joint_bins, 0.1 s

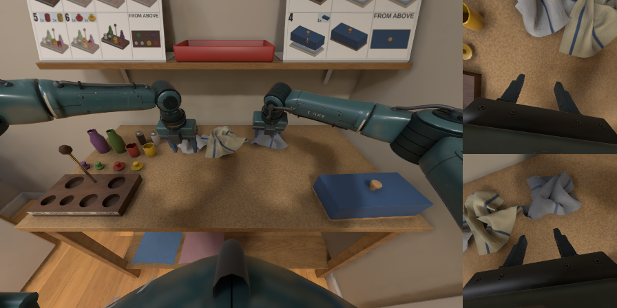R joints 91 27 -92 79 -112 73 -121, 629 -131 161, 45 -2 -89, -6 -100 -1, 54. L joints 106 35 -110 92 94 -72 55, 541 166 160, 20 0 -98, 0 -100 0, 60. Torso joints 336. Base. Head 0 41. Camera 113 0 511, 75 0 -66, 0 -100 0

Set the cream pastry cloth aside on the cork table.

126 122 128 119 127 124 125 118 124 120 129 119 125 131 129 129 128 128 128 128 128 128
